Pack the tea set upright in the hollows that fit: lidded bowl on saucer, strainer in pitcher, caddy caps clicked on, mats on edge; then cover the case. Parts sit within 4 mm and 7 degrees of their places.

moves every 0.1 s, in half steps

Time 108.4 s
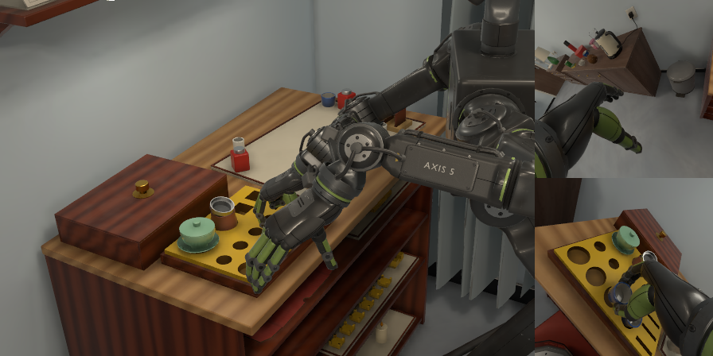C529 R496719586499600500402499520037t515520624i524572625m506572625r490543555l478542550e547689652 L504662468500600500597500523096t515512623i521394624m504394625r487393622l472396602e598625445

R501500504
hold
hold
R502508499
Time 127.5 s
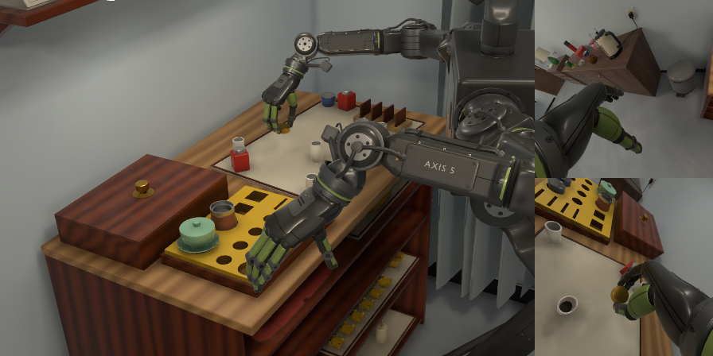C529 R497711695500600499421499439029t515522624i524566625m507566625r490541558l479540552e588661705 L504662468500600500597500523096t515512623i521394624m504394625r487393622l472396602e598625445

R408502458501516502500
R414502461501516502500t503522494r499501499l500501499
R421502465501514502500
R434502471501512502500
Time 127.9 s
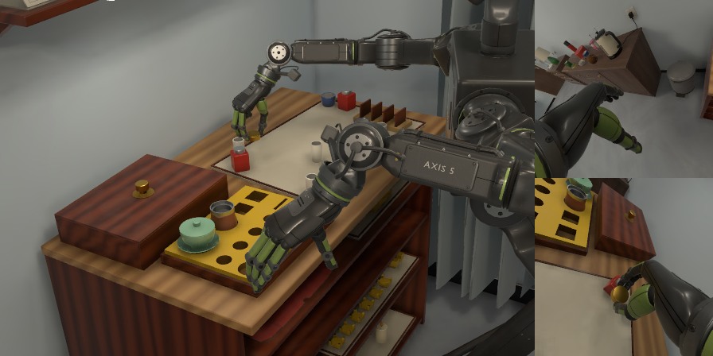C529 R477711687499600499415499448029t515522624i524567625m507566625r490542556l478541551e571664697 L504662468500600500597500523096t515512623i521394624m504394625r487393622l472396602e598625445

R449506479503510501500r500502499
R470514487
R489520493500502500500
hold
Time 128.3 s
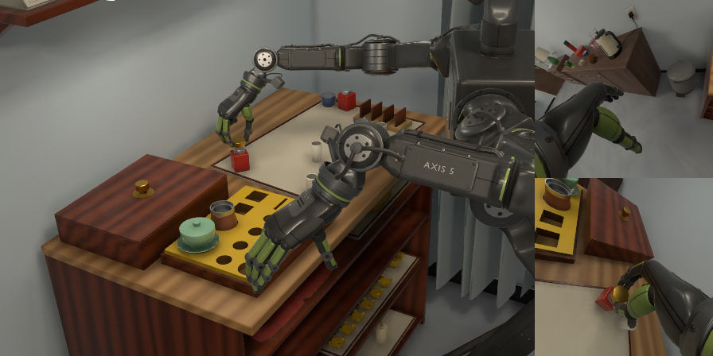C529 R469713683500600500412499452029t515522624i524567626m507566625r490543556l478542551e564666692 L503662468500600500597500523096t515512623i521394624m504394625r487393622l472396602e598625445

R501506502
R501502502501500502500
hold
hold
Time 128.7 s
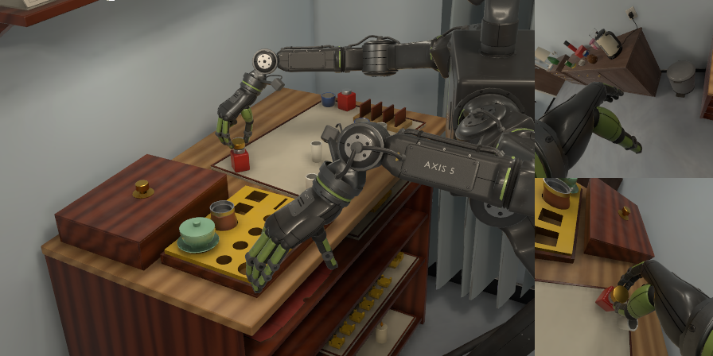C529 R469714683499600500412499452029t515522624i524567626m507566625r490543556l478542551e564666692 L504662468500600500597500523096t515512623i521394624m504394625r487393622l472396602e598625445

hold
hold
R504502501
R505502503
hold
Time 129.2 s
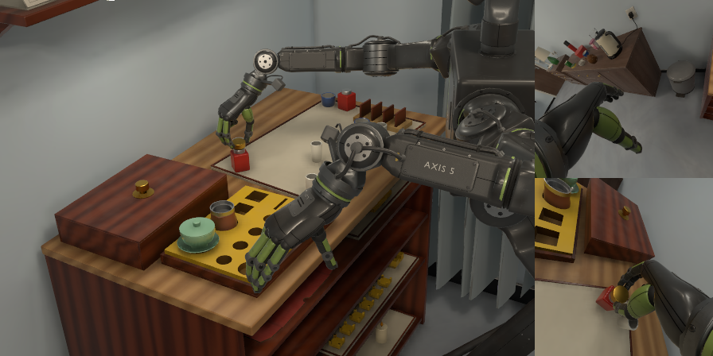C529 R469714683499600500412499452029t515522624i524567626m507566625r490543556l478542551e564666693 L504662468500600500597500523096t515512623i521394624m504394625r487393622l472396602e598625445

hold
hold
R500504500499500498500
R500508500499500496500
R500510500499500496500
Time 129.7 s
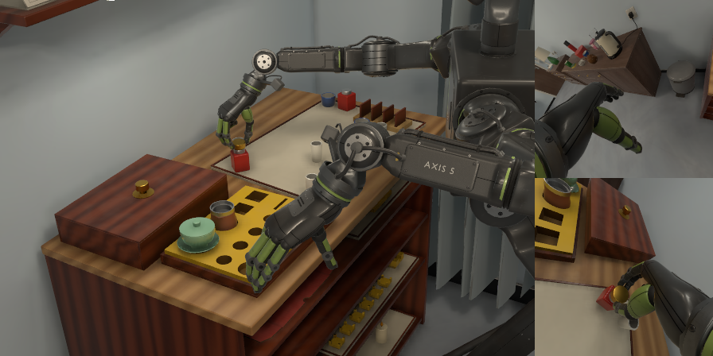C529 R469714683501600499412500452029t515522624i524567626m507566625r490543556l478542551e563666692 L504662468500600500597500523096t515512623i521394624m504394625r487393622l472396602e598625445

R500510500
R500510500
R503512501
R503514501
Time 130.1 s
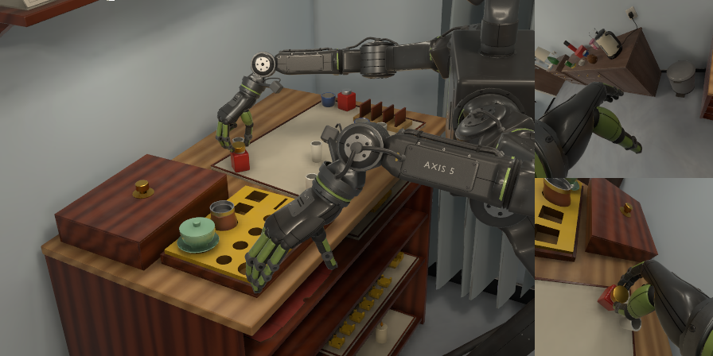C529 R469717683502600499412501452029t515522624i524567626m507566625r490543556l478542551e562667691 L504662468500600500597500523096t515512623i521394624m504394625r487393622l472396602e598625445

R503512501
R500508500
hold
R503504501
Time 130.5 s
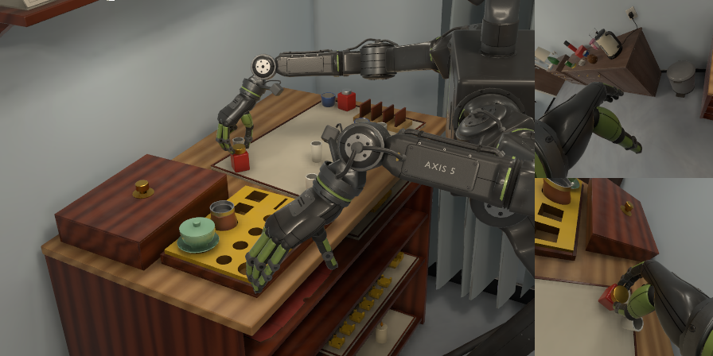C529 R469718683501600499412501452029t515522624i524567625m507566625r490543556l478542551e562667691 L504662468500600500597500523096t515512623i521394624m504394625r487393622l472396602e598625445

hold
Rt501516496i499490497m499493498
Rt500506499i500497499m500498499
Rt500499500i500501500m500501500
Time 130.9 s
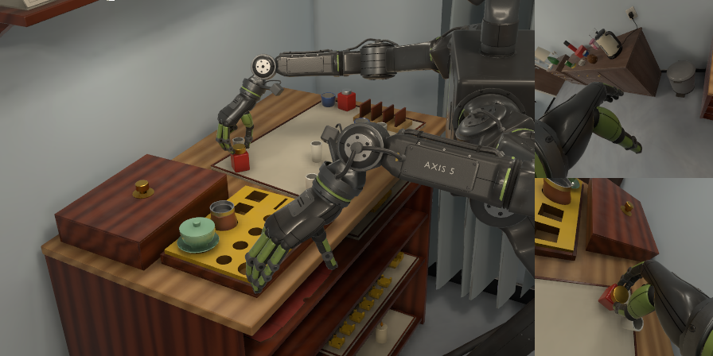C529 R469718683501600499412501452030t515521624i524566625m506566625r490543556l478542551e562667691 L504662468500600500597500523096t515512623i521394624m504394625r487393622l472396602e598625445

Rt500497500i500504500m501503500
Rt500496500i499505500m500505500
Rt500491500i499513500m500513500r500498504l500499504
Rt500495500i500510500m500511500l500499503
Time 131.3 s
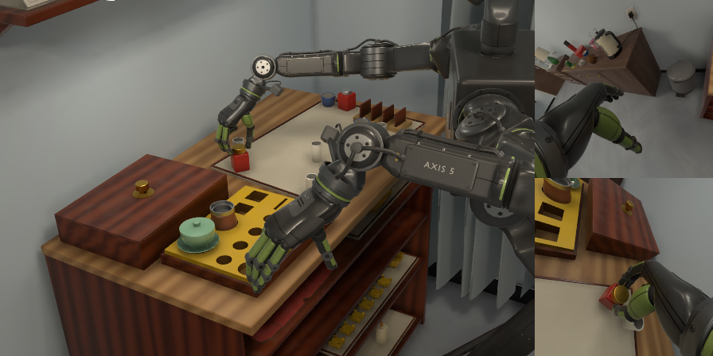C529 R469718683501600499412501452043t515516624i523574625m506573625r490543557l478541552e562667691 L503662468500600500597500523096t515512623i521394624m504394625r487393622l472396602e598625445

Rt500498500i500505500m500506500r500498507l501498505
Rr500500504l500500503
Rr500500504l500500503
R500498500l500500502
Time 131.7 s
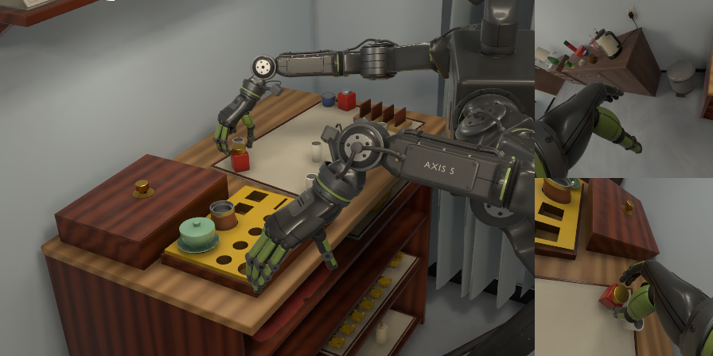C529 R469718683501600499412501452050t515514624i523579625m507580625r490541563l478540556e562667691 L504662468500600500597500523096t515512623i521394624m504394625r487393622l472396602e598625445

R503484501501500502500r500500502
R508470504502500506500l501500501e516482518
R528474516r500499501l501500501e533482529
R545490523r500499501e544488532
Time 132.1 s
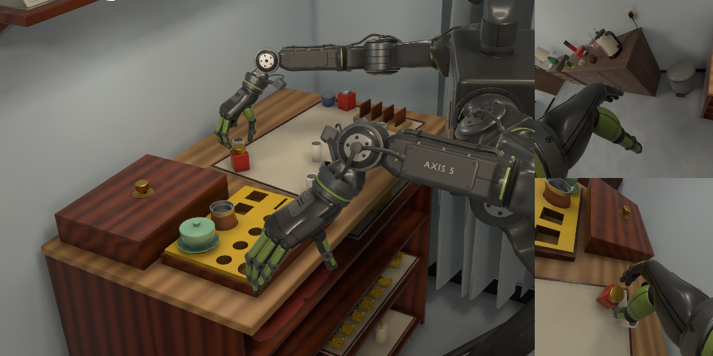C529 R470714684499600500412499452050t515514624i523579625m507579625r490541565l479540558e566665694 L503662468500600500597500523096t515512623i521394624m504394625r487393622l472396602e598625445

R536504520l500499501
R518510509
R505518503
R500524500
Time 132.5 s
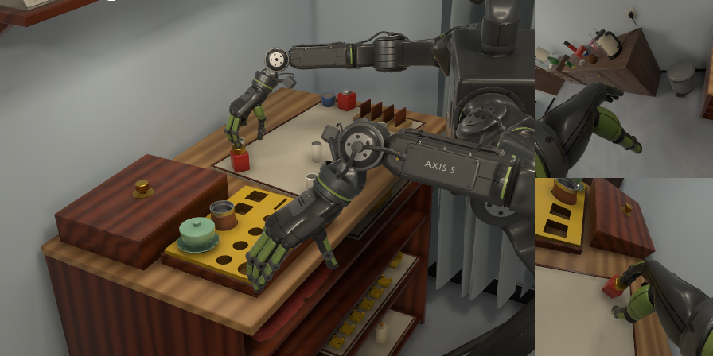C529 R476714687499600500412499453050t515514624i523578625m507579625r490540566l478539559e571665697 L504662468500600500597500523096t515512623i521394624m504394625r487393622l472396602e598625445

R500530500
R503538501
R503540503i500503501
R505536503i501504501m500503501
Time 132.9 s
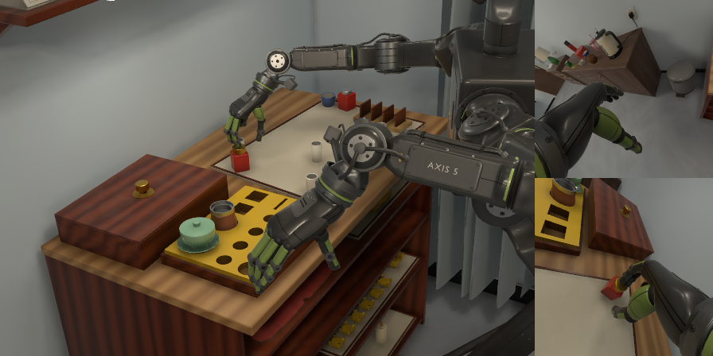C529 R475715687496600498412495453047t515514624i523576625m506577624r490540566l478539559e571666697 L504662468499600500597500523096t515512623i521394624m504394625r487393622l472396602e598625445

R505518503i501505501m500504501
R505498503i501505501m500504502
R501490502i501505501
R495486497i500502500
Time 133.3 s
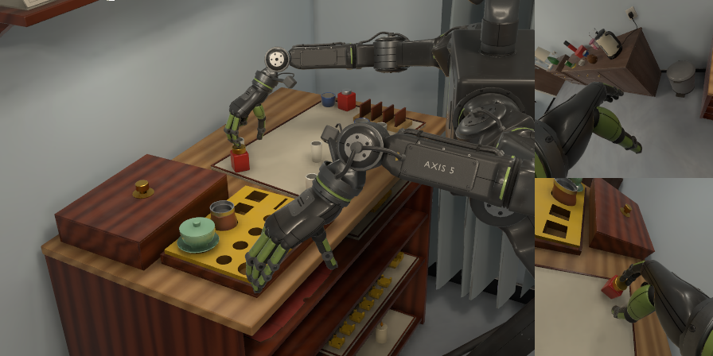C529 R476714687499600499412498453052t515514624i524581626m506581626r490540566l478539559e571665697 L503662468500600500597500523096t515512623i521394624m504394625r487393622l472396602e598625445

R475488483i499498500m500499499
R458494474m500498499
R468498481i500498500
hold
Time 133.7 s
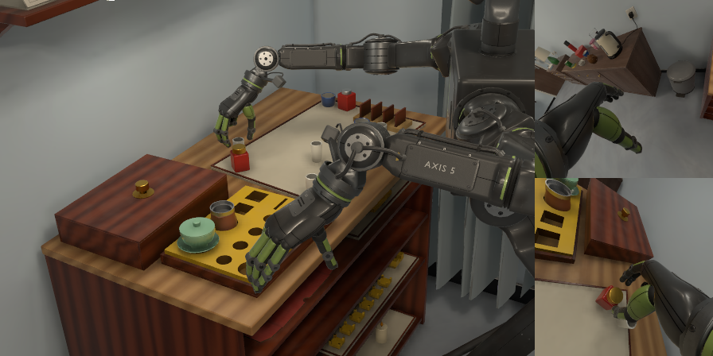C529 R469712683499600500412499452051t515514624i524580626m506580625r490540566l478539559e564665693 L504662468500600500597500523096t515512623i521394624m504394625r487393622l472396602e598625445

R501502502
hold
hold
hold
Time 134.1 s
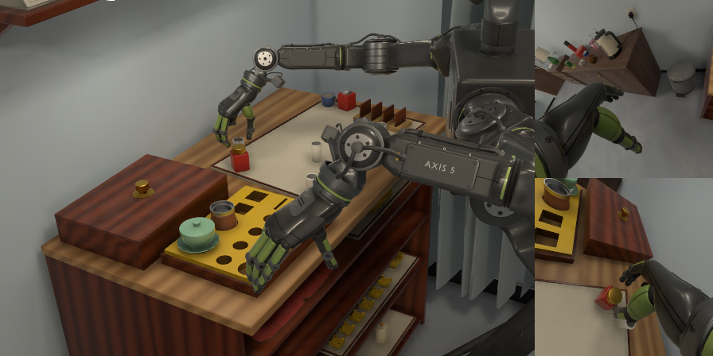C529 R469712684499600500412499452050t515514624i524579626m506579625r490540566l478539559e564665693 L504662468500600500597500523096t515512623i521394624m504394625r487393622l472396602e598625445

hold
R502516499
R503530497
R504532499
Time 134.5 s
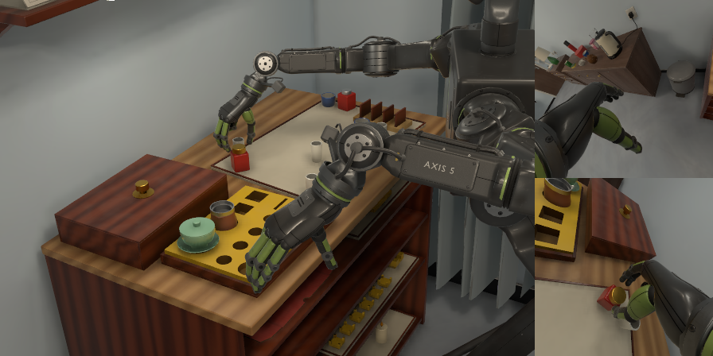C529 R469716683499600500412499452050t515514624i524579626m506579625r490540566l478539559e564666692 L504662468500600500597500523096t515512623i521394624m504394625r487393622l472396602e598625445

R503526501
R500516500
hold
hold
R503500501t500505500i500495500m500495500
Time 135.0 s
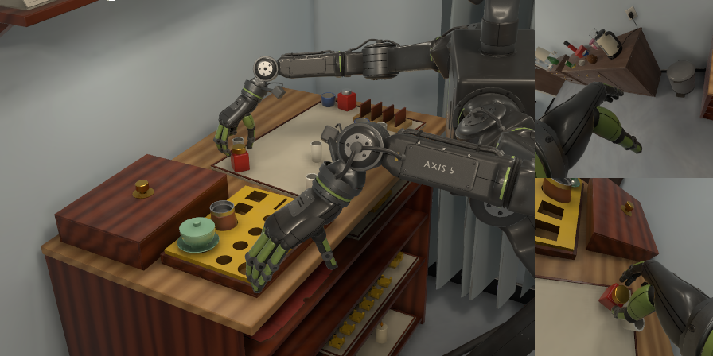C529 R469719683499600500412499452050t515514624i524579626m506579625r490540566l478539559e564668691 L504662468500600500597500523096t515512623i521394624m504394625r487393622l472396602e598625445

hold
Rt500505500i500494500m500495500
Rt500504500i500494500m500495500
Rt500504500i500494500m500495500
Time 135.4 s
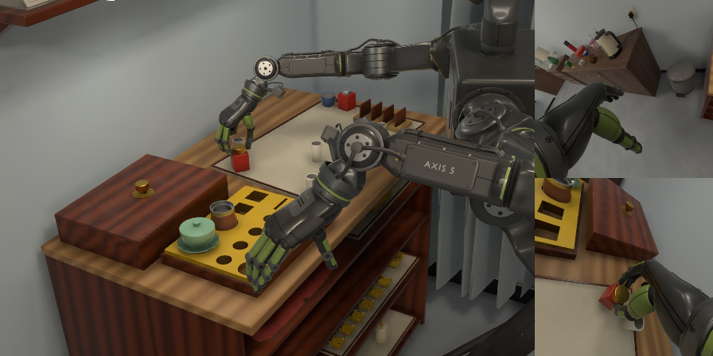C529 R469718683499600500412499452038t515520624i524572626m506573625r490540566l478539559e564668692 L504662468500600500597500523096t515512623i521394624m504394625r487393622l472396602e598625445

Rt500504500i500494500m500495500
Rt500499500i500494500m500495500
Rt500499500i500493500m500495500
Ri500499500m500495500
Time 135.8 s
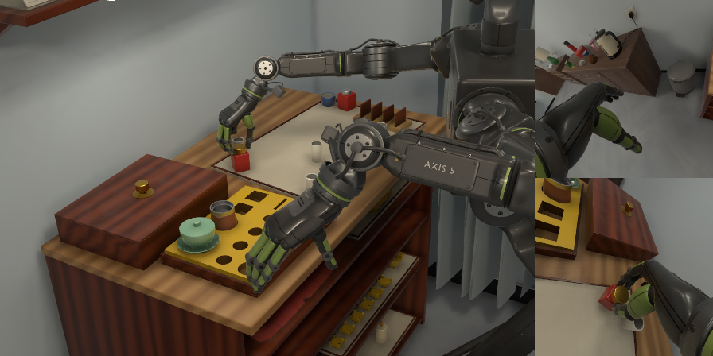C529 R469718683499600500412499452033t515519625i524567626m506567626r490540566l478539559e564668692 L504662468500600500597500523096t515512623i521394624m504394625r487393622l472396602e598625445

Rm500494500
Rt501507499i499495499m500498499
Rt501515497i499490498m500495497r500500498l501501498
Rt502523495i498487497m499491496r500500497
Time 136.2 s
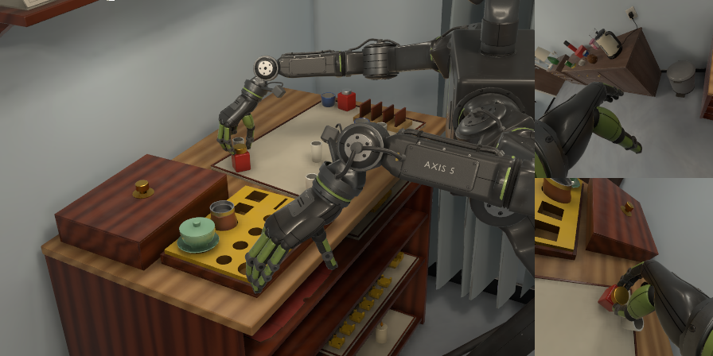C529 R469718683499600500412499452031t515519625i524565626m506565626r490540565l479539559e564668692 L504662468500600500597500523096t515512623i521394624m504394625r487393622l472396602e598625445

Rt502524494i498487496m499490496r500500497l501500497
Rt503524494i498486495m499488495r500500497l500500498
Rm500488495r500500497l500500498
Rr500500497l500500498
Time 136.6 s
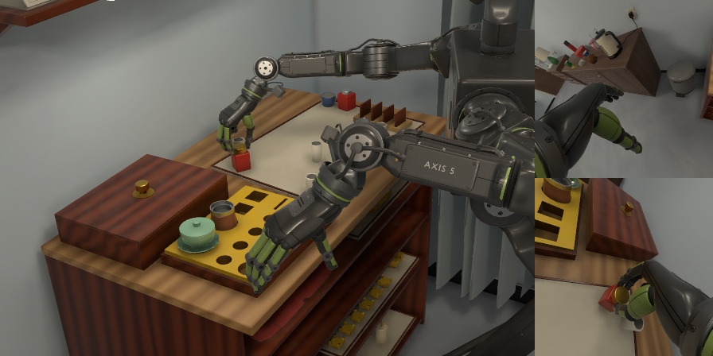C529 R469718683499600500412499453030t514520624i524565626m506566626r490540562l479540556e564668692 L504662468500600500597500523096t515512623i521394624m504394625r487393622l472396602e598625445

hold
Rr500501497l501501498
R502496499
R502490499r500501498l500501498
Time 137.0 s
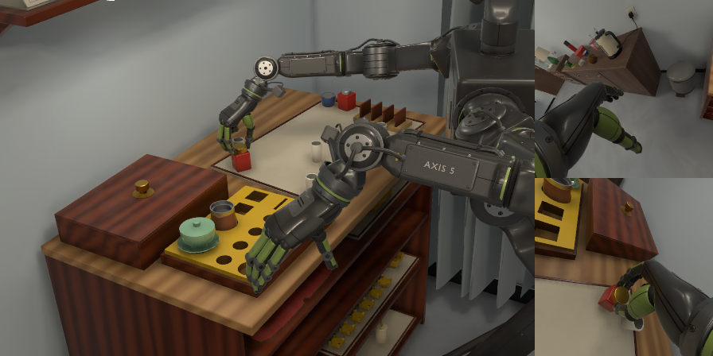C529 R469718683499600500412499452030t513520624i525565626m506566626r490541558l479540553e564668692 L504662468500600500597500523096t515512623i521394624m504394625r487393622l472396602e598625445

R500482500
R501478502
R501484502t505524494r499501499l500501499
hold
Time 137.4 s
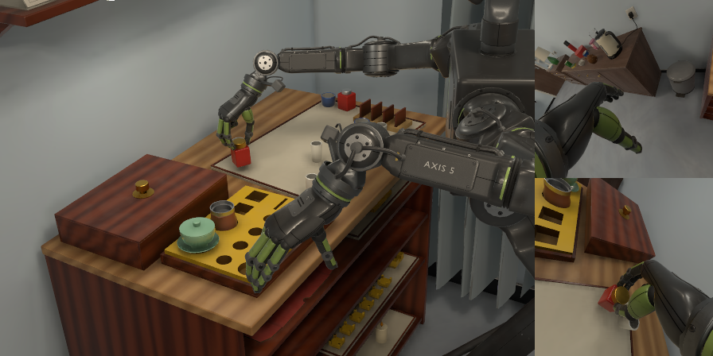C529 R469714683499600500412499452030t513520624i525565626m506566626r490541557l478541552e564666692 L504662468500600500597500523096t515512623i521394624m504394625r487393622l472396602e598625445

hold
Rr500501499
hold
hold
R502482499
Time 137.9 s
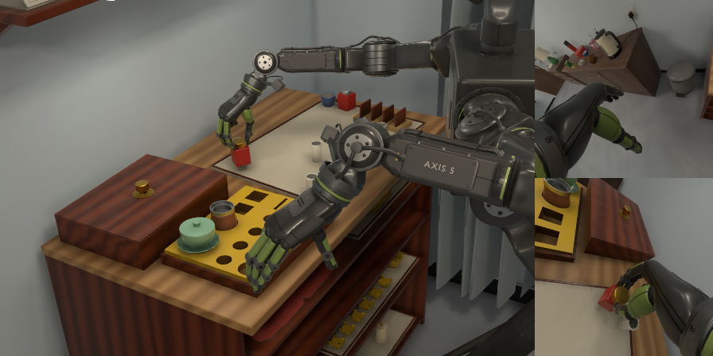C529 R469714683499600500412499452030t514520624i525565626m506566626r490542556l478542551e564666692 L504662468500600500597500523096t515512623i521394624m504394625r487393622l472396602e598625445

R503466497
R506460492501498502500e502476512
R509466482501496502500
R512474465499488503500
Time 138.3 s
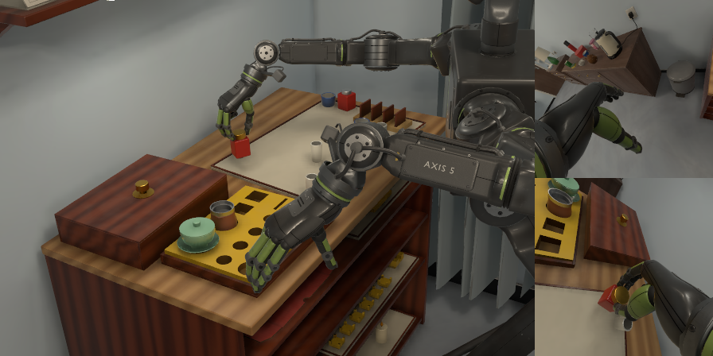C529 R470706681498600500413498451030t514520624i525565626m506566626r490542556l478542551e565663694 L504662468500600500597500523096t515512623i521394624m504394625r487393622l472396602e598625445

R514486447498478501500
R519494429498472501500
R524500412499468503500
R526502407499466503500
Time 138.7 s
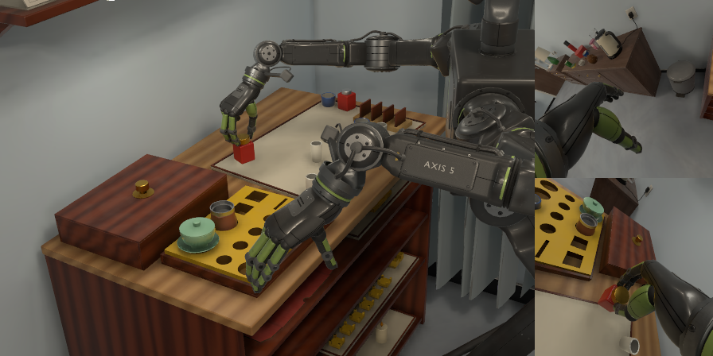C529 R473704668497600499422497437030t514520624i525565626m506566626r490542556l478542551e565664694 L504662468500600500597500523096t515512623i521394624m504394625r487393622l472396602e598625445

R526500407497466503500
R525500410497468503500e487500492
R524502412499470503500t506524495m499487495r500501500
R521500424499472503500
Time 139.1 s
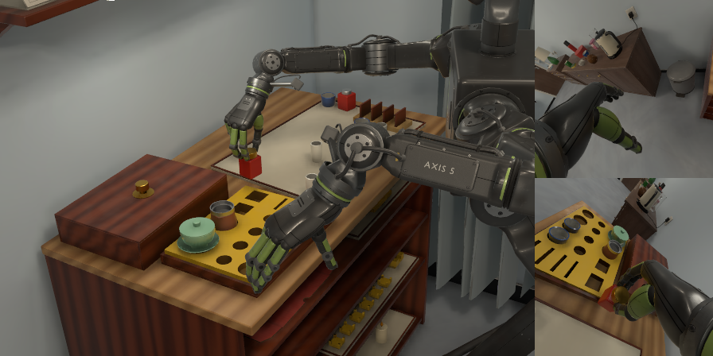C529 R479704645495600497443495418030t514520624i525565626m506565626r490543556l478542551e563666692 L504662468500600500597500523096t515512623i521394624m504394625r487393622l472396602e598625445

R519504435498476501500
R516510453498482501500t503524494i497485496m500490496
R511518469498488501500
R506522485498494501500
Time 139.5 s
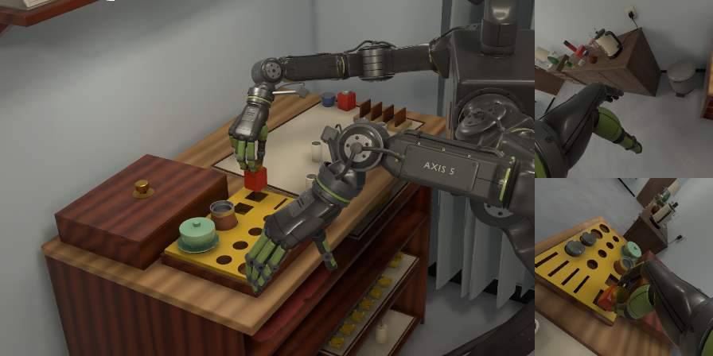C529 R482706634495600496455494411029t517520625i524565626m506563625r490543556l478542551e561668689 L503662468500600500597500523096t515512623i521394624m504394625r487393622l472396602e598625445

R503522495
R502514499
R503506501t501524494
hold
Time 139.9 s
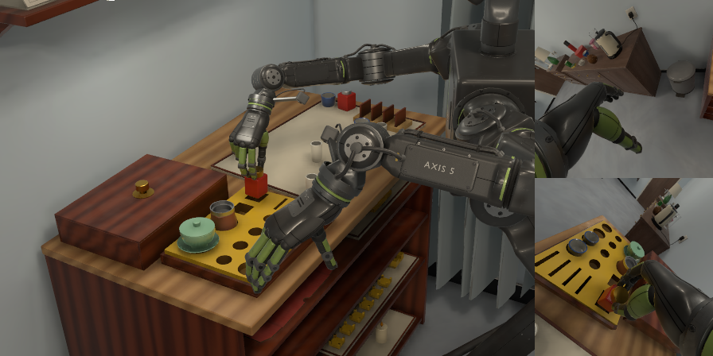C529 R482709633495600495456493410029t517520625i524565626m506563625r490543556l478542551e561670688 L504662468500600500597500523096t515512623i521394624m504394625r487393622l472396602e598625445

hold
hold
R501502502502498499500
R501506502501496497500
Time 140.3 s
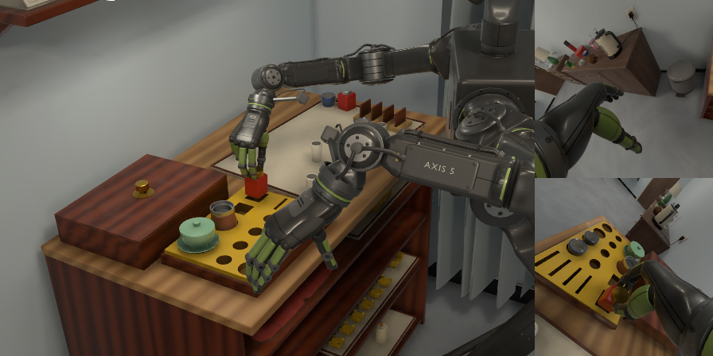C529 R482709633495600496457494410029t516520625i524564626m506563625r490543556l478542551e560670688 L504662468500600500597500523096t515512623i521394624m504394625r487393622l472396602e598625445

R500508500501494497500
R501508502501496497500
R501508502t501524494i498486495m500491496
R503512501
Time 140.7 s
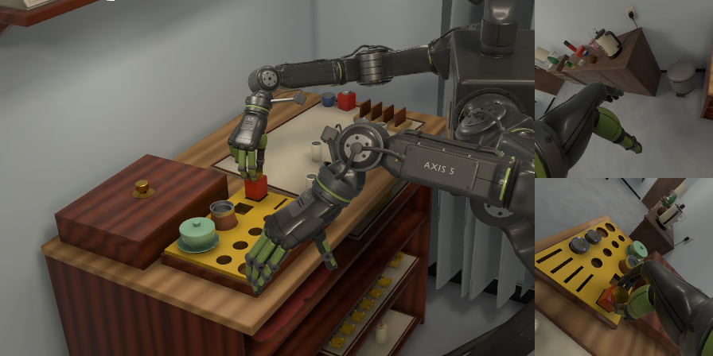C529 R482711633497600496459495409029t516520625i524564626m506564625r490543556l478542551e559670687 L503662468500600500597500523096t515512623i521394624m504394625r487393622l472396602e598625445

R503514501
R503512501
hold
hold
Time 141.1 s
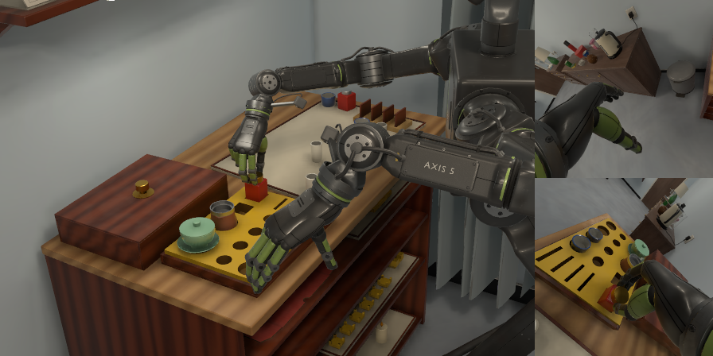C529 R482713633497600496459496409029t514520625i524564626m507564625r490543556l478542551e559671687 L504662468500600500597500523096t515512623i521394624m504394625r487393622l472396602e598625445

R501502502
hold
R503502501
R503512501
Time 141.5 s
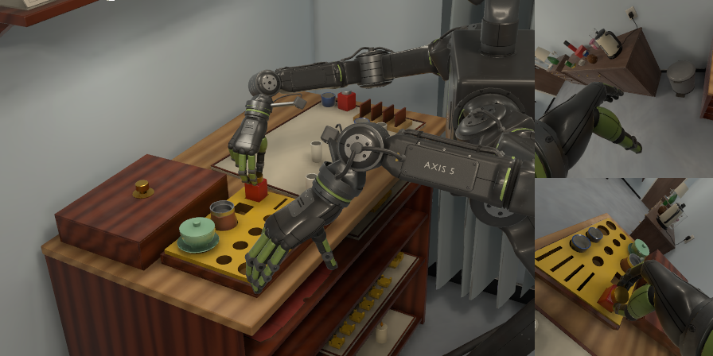C529 R482713633497600496459495409029t514520625i524564626m507564625r490543556l478542551e559671686 L504662468500600500597500523096t515512623i521394624m504394625r487393622l472396602e598625445

R503522501
R503524501
R503520501
R501512502
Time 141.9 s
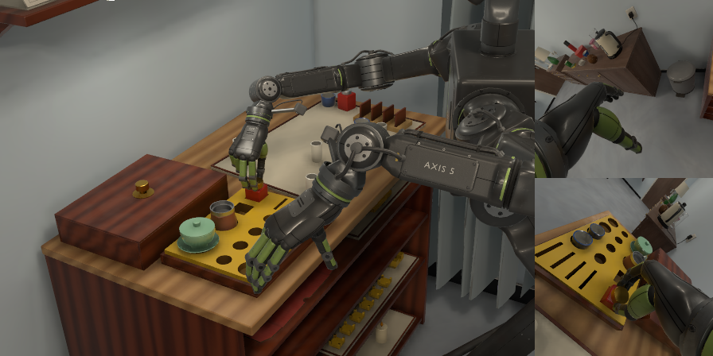C529 R482717633497600496459495409029t514520625i524564626m507564625r490543556l478542551e560673686 L504662468500600500597500523096t515512623i521394624m504394625r487393622l472396602e598625445

hold
R503502503
hold
Rt502518496i498490497m499492497
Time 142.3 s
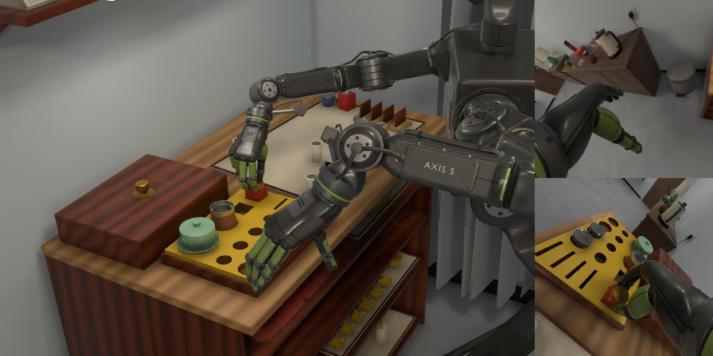C529 R482718633497600496459495409029t514520625i524564626m507564625r490543556l478542551e560673686 L504662468500600500597500523096t515512623i521394624m504394625r487393622l472396602e598625445

Rt501506499i499496499m500497499
Rt500499500i500501500m500501500
Rt500497500i500503500m500503500
Rt500495500i500505500m500505500
Rt500492500i500513499m500512500r500498503l501498502
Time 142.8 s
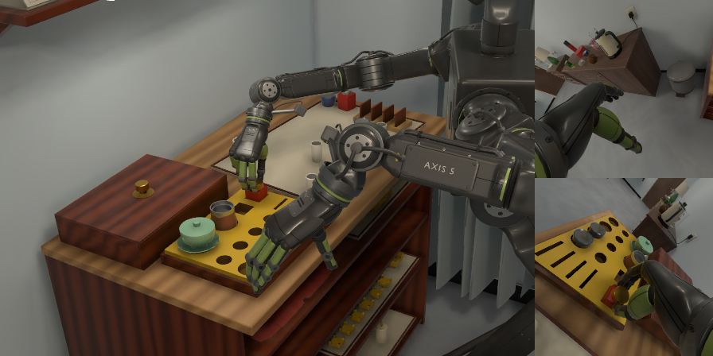C529 R482718633497600496459496409036t514517625i524568626m506568625r490543556l478542551e560673686 L504662468500600500597500523096t515512623i521394624m504394625r487393622l472396602e598625445

Rt501498500i500510499m500510500r500499503l501497503
Rt501503500i499505500m500505500r500498506l500498505
R500498500i499500500r500499505
R500482500r500500504l500499503
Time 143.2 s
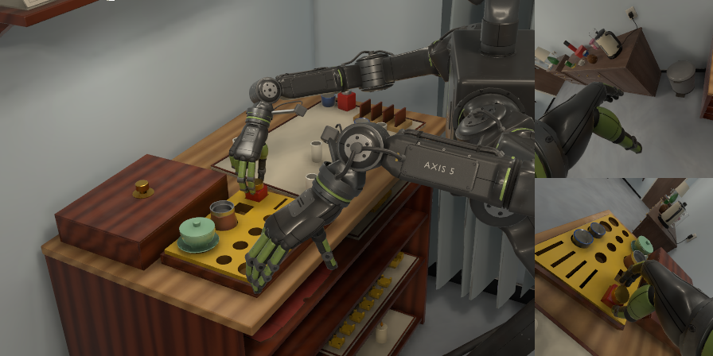C529 R482718633497600496459496409046t515516625i524577626m506577626r490541562l478539556e560673686 L504662468500600500597500523096t515512623i521394624m504394625r487393622l472396602e598625445

R503462501t500499500i500501500m500501500r500500502l501500502
R504452505t500499500i500501500r500500502l501500502
R506456511
R512474536500504500500r500500502l500500501
